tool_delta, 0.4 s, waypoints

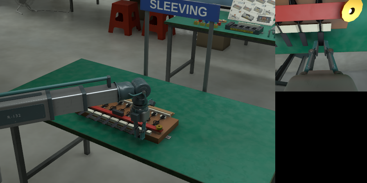R 17 857 1280, 0 100 -1, 84 0 -55, 16. Base. Camera 903, 0 45 89, 100 -1 0

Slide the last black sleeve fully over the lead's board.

R500500500500500500514 B500500500
